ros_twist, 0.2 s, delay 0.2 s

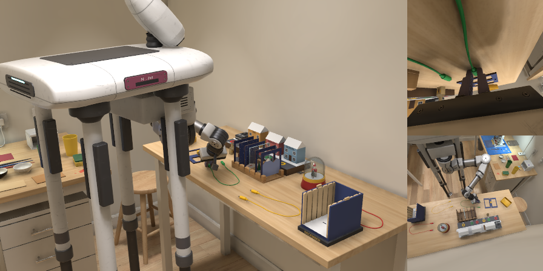R 576 215 16, 28 60 -75, -90 43 0, 11. Base. Camera -664 -1158 787, 63 71 -33, 74 -67 -3

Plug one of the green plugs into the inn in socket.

twist: {linear: {x: -0.002, y: 0.002, z: 0.050}, angular: {x: 0.00, y: 0.00, z: 0.00}}
gripper: {position: 0.000}
cmd_vel: {linear: {x: 0.000, y: 0.000}, angular: {z: 0.00}}
